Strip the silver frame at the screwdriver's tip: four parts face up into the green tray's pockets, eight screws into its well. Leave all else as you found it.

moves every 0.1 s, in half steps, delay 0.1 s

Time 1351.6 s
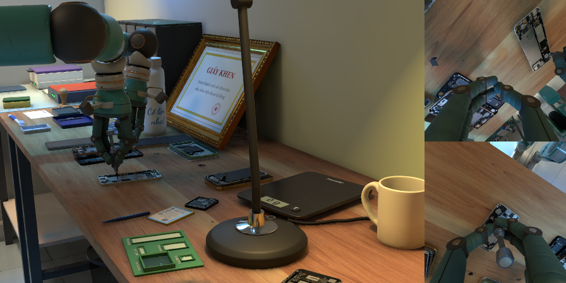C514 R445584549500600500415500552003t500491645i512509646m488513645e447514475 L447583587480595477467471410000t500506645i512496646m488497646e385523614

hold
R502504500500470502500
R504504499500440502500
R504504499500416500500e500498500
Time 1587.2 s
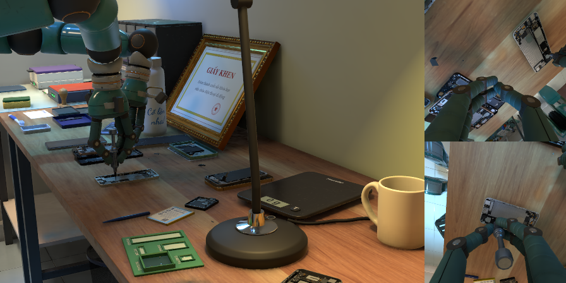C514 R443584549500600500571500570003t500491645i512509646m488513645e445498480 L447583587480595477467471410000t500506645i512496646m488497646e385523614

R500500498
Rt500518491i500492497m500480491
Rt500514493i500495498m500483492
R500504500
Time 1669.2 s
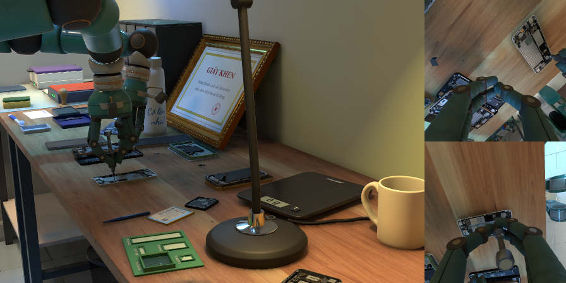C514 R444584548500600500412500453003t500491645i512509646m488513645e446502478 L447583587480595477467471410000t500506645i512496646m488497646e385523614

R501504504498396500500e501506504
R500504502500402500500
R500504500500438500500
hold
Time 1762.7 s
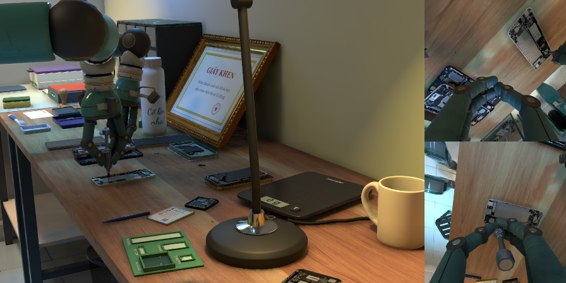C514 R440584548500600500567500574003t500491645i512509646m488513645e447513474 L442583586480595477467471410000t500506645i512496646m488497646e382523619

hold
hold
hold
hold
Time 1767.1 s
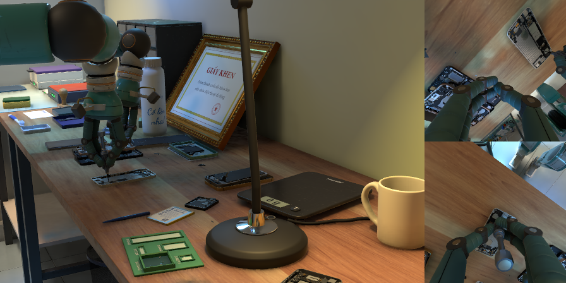C514 R441584546500600500412500547003t500491645i512509646m488513645e448513473 L442583586480595477467471410000t500506645i512496646m488497646e382523619

Rt500514493i500495498m500483492
hold
Rt500514494
R502500500
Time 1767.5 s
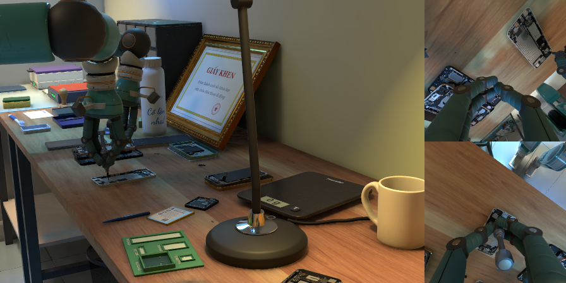C514 R441584546500600500412500547004t500490645i512509646m488513645e448513473 L442583586480595477467471410000t500506645i512496646m488497646e382523619

R502502500
R500504500
R500506500
hold
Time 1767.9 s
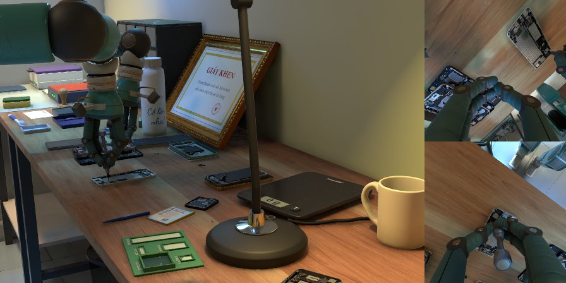C514 R441584546500600500412500547004t500490645i512509646m488513645e448513473 L442583586480595477467471410000t500506645i512496646m488497646e382523619

R500504500
Rt500517492i500493497m500481492
Rt500516492i500494497m500482492
Rt500518491i500492497m500481491
R500504498t500520489i500490496m500479490
Rt500521489m500478490
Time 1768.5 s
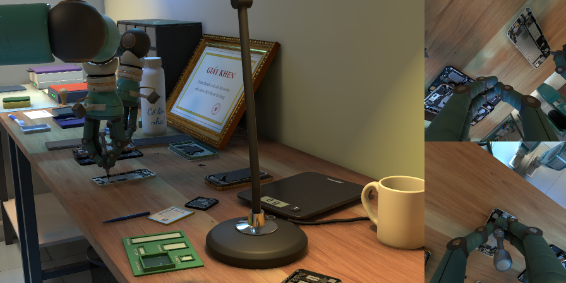C514 R441584546500600500412500547003t500490645i512509646m488513645e448513473 L442583586480595477467471410000t500506645i512496646m488497646e382523619

hold
hold
hold
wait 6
R500498500
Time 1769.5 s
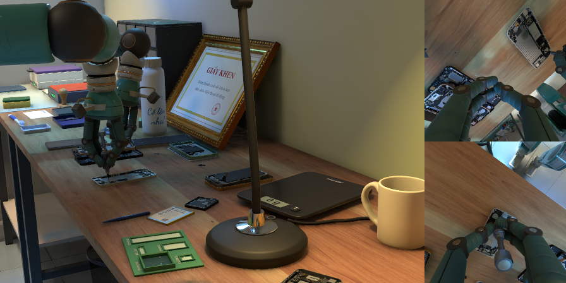C514 R441584546500600500412500547003t500491645i512509646m488513645e448513473 L442583586480595477467471410000t500506645i512496646m488497646e382523619

R500494500
Rt500518491i500492497m500480491
Rt500514493i500495498m500483492
R502498502
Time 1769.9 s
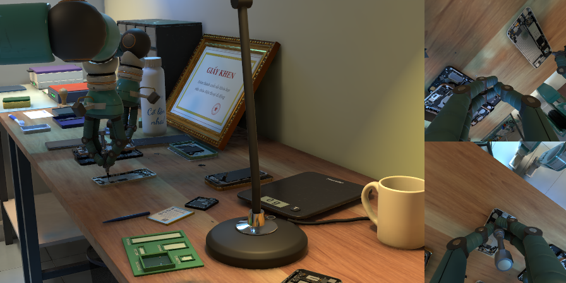C514 R441584546500600500412500547003t500491645i512509646m488513645e448513473 L442583586480595477467471410000t500506645i512496646m488497646e382523619

R505500503
hold
R500504500
R500504500
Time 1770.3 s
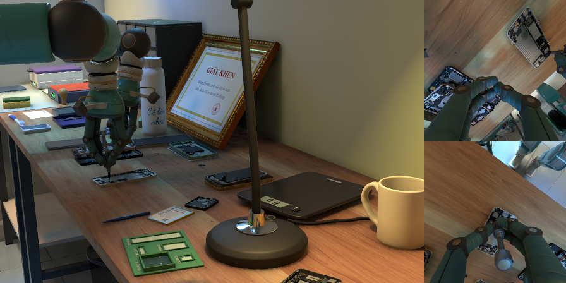C514 R442584547500600500412500547004t500490645i512509646m488513645e448513473 L442583586480595477467471410000t500506645i512496646m488497646e382523619

R500504500
R500504500
R500506500
hold
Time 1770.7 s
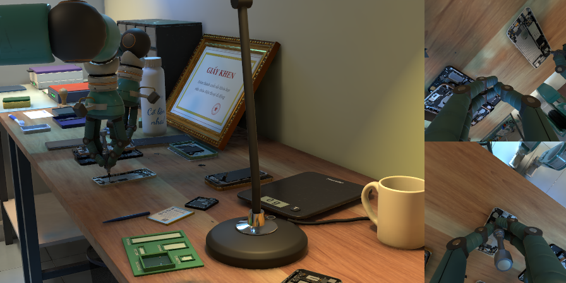C514 R442584547500600500412500547004t500490645i512509646m488513645e448514473 L442583586480595477467471410000t500506645i512496646m488497646e382523619

Rt500517492i500493497m500481492
Rt500519490i500491496m500480491
Rt500521489i500489496m500478490
hold
hold
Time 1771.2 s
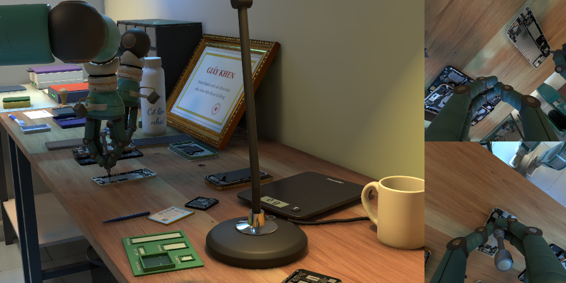C514 R442584547500600500412500547003t500491645i512509646m488513645e448514473 L442583586480595477467471410000t500506645i512496646m488497646e382523619

hold
hold
hold
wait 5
R500498498
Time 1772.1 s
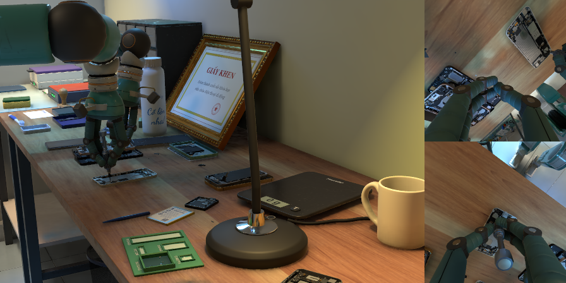C514 R442584547500600500412500547003t500491645i512509646m488513645e448514473 L442583586480595477467471410000t500506645i512496646m488497646e382523619

R500494498
Rt500518490i500492496m500480491
Rt500514493i500495498m500483493
hold
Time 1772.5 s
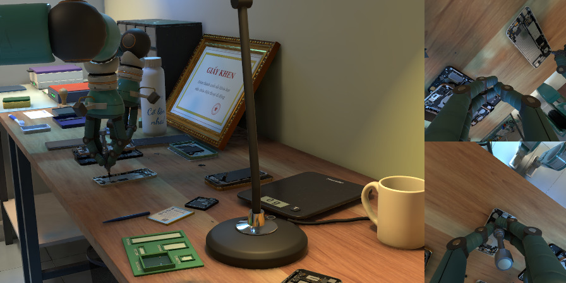C514 R442584546500600500412500547003t500491645i512509646m488513645e448513473 L442583586480595477467471410000t500506645i512496646m488497646e382523619

R502500502
hold
R500502502
R500504500
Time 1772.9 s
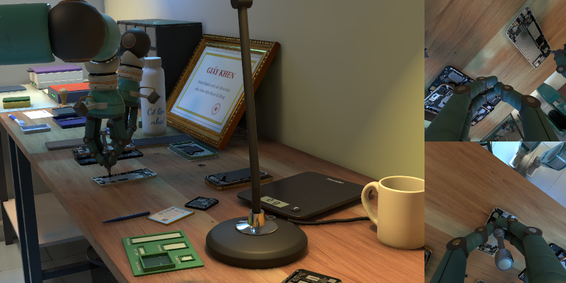C514 R442584547500600500412500547004t500490645i512509646m488513646e448513473 L442583586480595477467471410000t500506645i512496646m488497646e382523619

R500506500
Re500494500
R500504500
Rt500516492i500493497m500481492
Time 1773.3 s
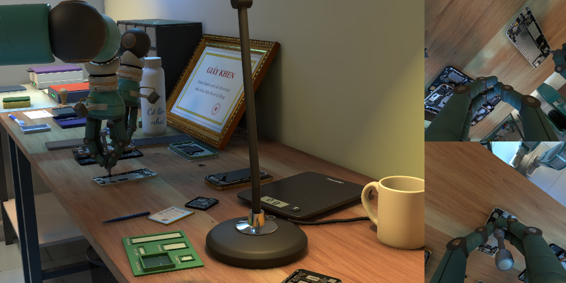C514 R442584547500600500412500547004t500490645i512509646m488513646e448513473 L442583586480595477467471410000t500506645i512496646m488497646e382523619

Rt500519491i500491496m500479491
Rt500521489i500489495m500478490
hold
hold
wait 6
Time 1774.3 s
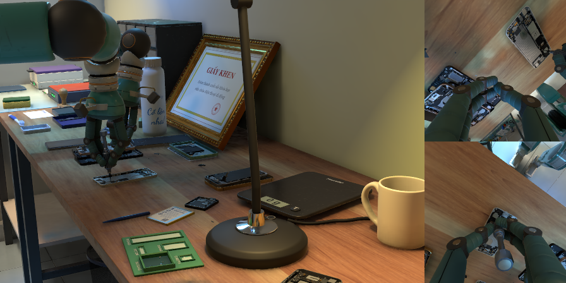C514 R442584547500600500412500547003t500491645i512509646m488513645e448513473 L442583586480595477467471410000t500506645i512496646m488497646e382523619

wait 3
R500500498
R500498498
R500498500t500518490i500492496m500480490
Rt500514494i500495498m500483493
R500502502t500514493
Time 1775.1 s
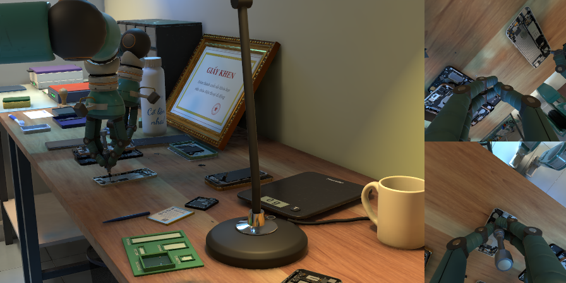C514 R442584547500600500412500547003t500491645i512509646m488513645e448513473 L442583586480595477467471410000t500506645i512496646m488497646e382523619

hold
R500504500
R500504500
hold
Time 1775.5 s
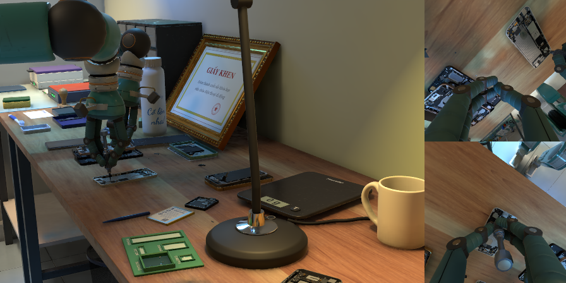C514 R442584547500600500412500547004t500490645i512509646m488513646e448513474 L442583586480595477467471410000t500506645i512496646m488497646e382523619

Rt500517492i500493497m500481492
Rt500519490i500491496m500479490
Rt500521489i500489495m500478489
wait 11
R500500500
R500496500
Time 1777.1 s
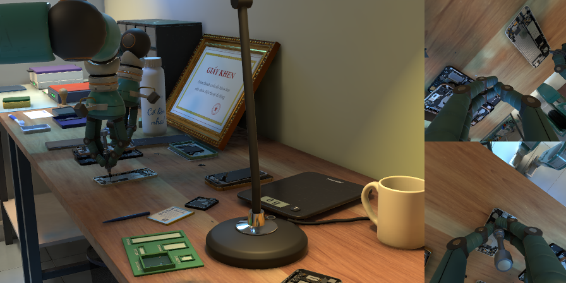C514 R442584547500600500412500547003t500491645i512509646m488513645e448513474 L442583586480595477467471410000t500506645i512496646m488497646e382523619

R500496500t500518491i500492497m500480491
R500496500t500514493i500495498m500483493
hold
R502500500
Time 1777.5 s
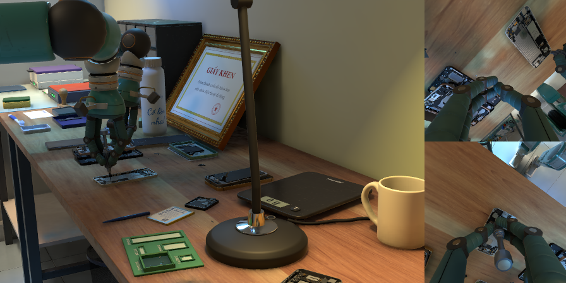C514 R442584547500600500412500547004t500490645i512509646m488513646e448513474 L442583586480595477467471410000t500506645i512496646m488497646e382523619

hold
R502504500
R500504500
R500504500
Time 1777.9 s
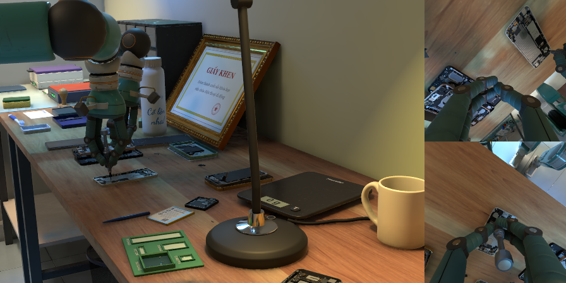C514 R442584547500600500412500547004t500490645i512509646m488513646e448513474 L442583586480595477467471410000t500506645i512496646m488497646e382523619

R500504500
hold
R500504500t500515492i500494497m500482492
Rt500518491i500492497m500480491
